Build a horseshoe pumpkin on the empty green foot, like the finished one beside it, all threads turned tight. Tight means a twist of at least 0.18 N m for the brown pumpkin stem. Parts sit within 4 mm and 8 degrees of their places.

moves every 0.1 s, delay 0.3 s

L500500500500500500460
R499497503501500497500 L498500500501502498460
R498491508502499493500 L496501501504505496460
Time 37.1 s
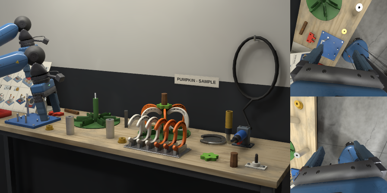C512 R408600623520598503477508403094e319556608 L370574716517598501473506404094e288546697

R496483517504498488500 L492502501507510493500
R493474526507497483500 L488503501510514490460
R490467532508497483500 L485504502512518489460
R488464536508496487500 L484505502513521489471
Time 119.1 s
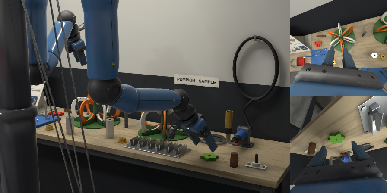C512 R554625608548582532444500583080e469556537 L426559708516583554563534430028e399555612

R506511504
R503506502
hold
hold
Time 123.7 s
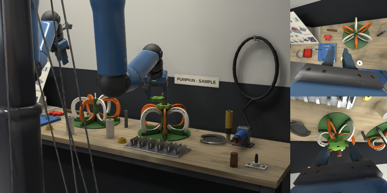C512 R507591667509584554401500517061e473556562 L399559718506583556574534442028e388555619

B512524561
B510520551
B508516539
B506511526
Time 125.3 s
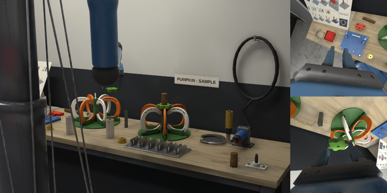C512 R457591715491583554402501481061e463556604 L341560723487583555589534471028e365555627

R469502533501490500500
R471504530500489502500
R479507522499489503500
R487508514499490503500
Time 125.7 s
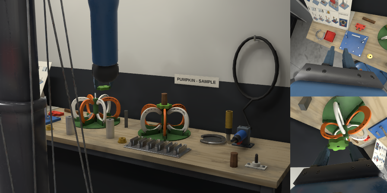C512 R446591728488582556404506471061e461554617 L341559723487583555589534471028e365555627

R494507506499493503500
R498505501499495502500
R499503499
R499501499499499500500
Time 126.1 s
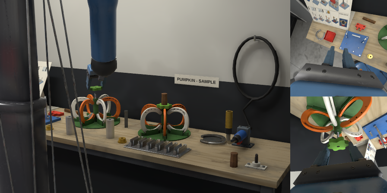C512 R436594739477582552410502456061e459550629 L341559723487583555589534471028e365555627

hold
hold
R501500500
hold
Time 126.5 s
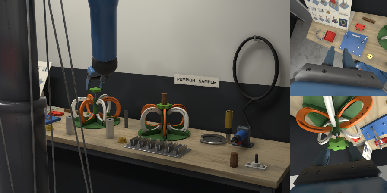C512 R435596739473582550412500452061e460549630 L341559723487583555589534471028e365555627

hold
hold
hold
hold
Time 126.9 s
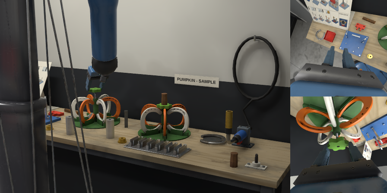C512 R435596739473583549412500452061e460549631 L341559723487583555589534471028e365555627

R500500499
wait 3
R500500499
R501501497
R501503497500501500500
R501504498
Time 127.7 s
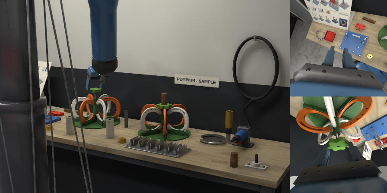C512 R435596739473583549412500452061e460549630 L341559723487583555589534471028e365555627

R500504499
R500505500
R500505500
R500505500
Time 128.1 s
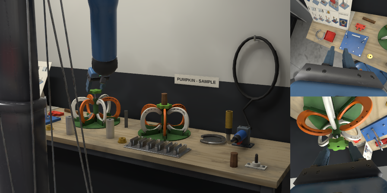C512 R435597738473583550412500453061e460550629 L341559723487583555589534471028e365555627

R500504500
R500504500
R500505500
R500505500
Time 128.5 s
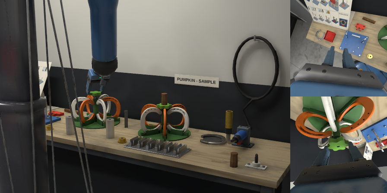C512 R435600738473583550412500453061e460550629 L341559723487583555589534471028e365555627

R500504500
R500505499
R500505499
R500505500
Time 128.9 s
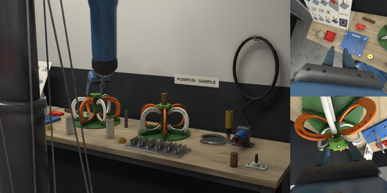C512 R435602738473583550412500453061e460550630 L341559723487583555589534471028e365555627

R500503500
hold
hold
R500501499500500500519
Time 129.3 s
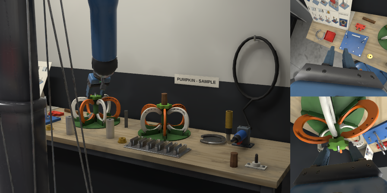C512 R435604738473583550412500453061e460550630 L341559723487583555589534471028e365555627

hold
hold
hold
hold
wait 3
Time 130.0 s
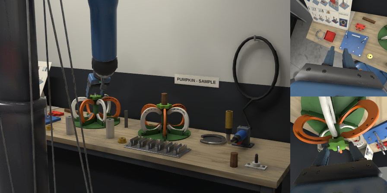C512 R435605738473582550412500453071e460550629 L341559723487583555589534471028e365555627

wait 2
R501491498500500500470
R503483495500500499500
R510481491501502495500
R517482485502503491500
R526485478503503490500
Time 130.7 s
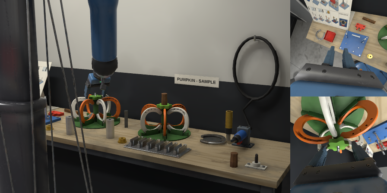C512 R436603738473583550412500453080e460550629 L341559723487583555589534471028e365555627

R535490471502503490500
R541493467501503490500
R543495466501503491500
R543496466500503491500
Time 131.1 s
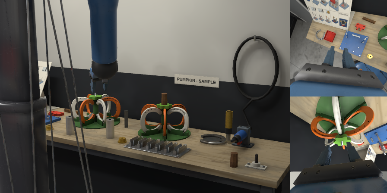C512 R441596733482583552411509455051e461553621 L341559723487583555589534471028e365555627

R543497465499502492500
R543497465499502492500
R543498465498502492500
R543498465497502493500
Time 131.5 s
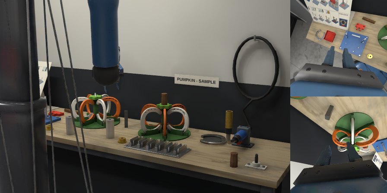C512 R461593716499584554412524460050e463556605 L341559723487583555589534471028e365555627

R543498465497502493500
R543499465497502492500
R544499466496502492500
R544500466496503493500
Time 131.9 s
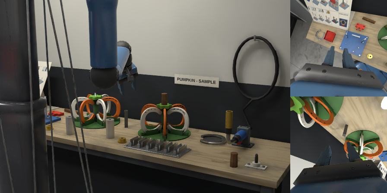C512 R481591700509585552414533462050e462556592 L341559723487583555589534471028e365555627

R544501465496503493500
R544501465495502493500
R544501465494502493500
R544502465494502494500
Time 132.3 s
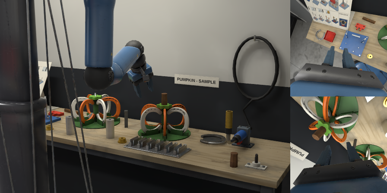C512 R500591685520586547416540462050e458555585 L341559723487583555589534471028e365555627

R544503465493503494500
R544504465493503494500
R543504464493502494500
R542504463493502495500
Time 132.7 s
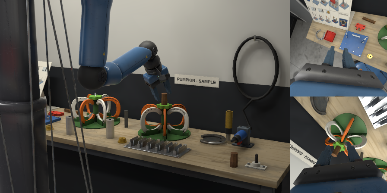C512 R519591669529587540419545461050e453554584 L341559723487583555589534471028e365555627

R542504463493502495500
R541505462493501496500
R540505461494501496500
R539506460494501496500
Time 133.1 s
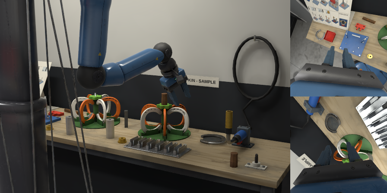C512 R538593653537588530422547459050e452555589 L341559723487583555589534471028e365555627

R538507459494501498500
R537507458494500499500
R535508458494499500500
R533510457493499502500
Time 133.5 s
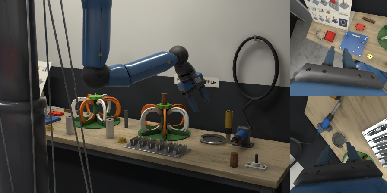C512 R555595636543588521424548456050e456556594 L341559723487583555589534471028e365555627

R531511456493498505500
R526515455494497508500
R519519455494496510500
R509524458493494513500
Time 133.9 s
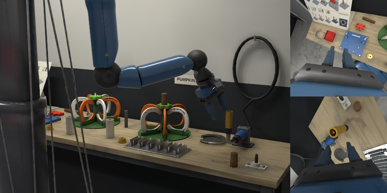C512 R570599617542590513424543451050e467556598 L341559723487583555589534471028e365555627

R499528464493492516500
R495528475494492517500
R495524486495494515500
R496516494496496511500
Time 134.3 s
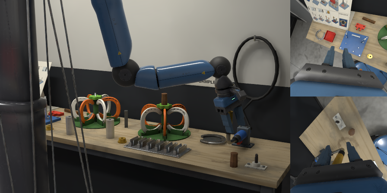C512 R578606600529595508423529444050e483554596 L341559723487583555589534471028e365555627

R496510498498497507500
R498505500499498503500
R499502500499499502500
hold
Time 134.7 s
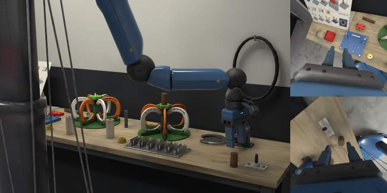C512 R576618590504600502426504433050e495550595 L341559723487583555589534471028e365555627

R500500500
hold
hold
R499505499500503499500
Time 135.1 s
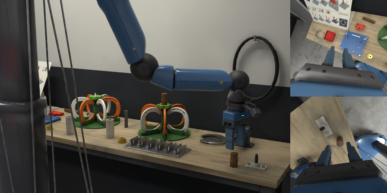C512 R576620590499600500427500432050e497549595 L341559723487583555589534471028e365555627

R499511498500505499500
R498513497500507500500
R499513497500508500500
R499517497500506500500
R499521498
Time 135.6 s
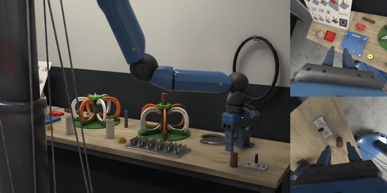C512 R575622590500600500424500435050e497550595 L341559723487583555589534471028e365555627

R500521500
R501517500
R500509500
hold
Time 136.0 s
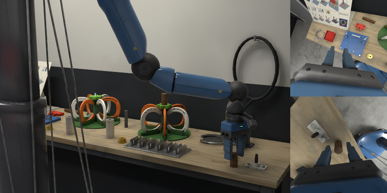C512 R575630589500600500419500441050e498549594 L341559723487583555589534471028e365555627

hold
hold
R500499500500500500460
R500500500500500500460
